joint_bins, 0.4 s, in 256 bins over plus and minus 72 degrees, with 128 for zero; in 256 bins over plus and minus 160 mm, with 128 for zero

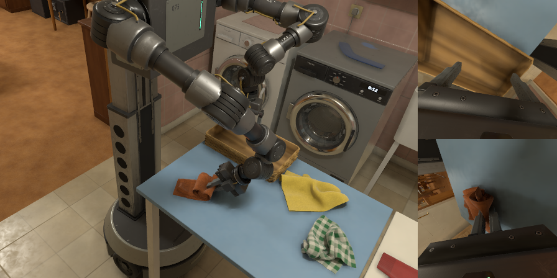R joints 73 -4 -138 57 -70 43 47, 381 -152 25, -67 -14 -73, 72 15 -68, 10. L joints 87 10 -118 125 -68 -19 122, 340 109 133, 0 0 -100, -99 -17 0, 110. Torso joints 860. Base. Camera 769 -894 903, -39 68 -62, 83 55 9

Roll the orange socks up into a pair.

133 133 135 136 130 118 133 9 128 128 128 128 128 128 128 255 128 128 128 128
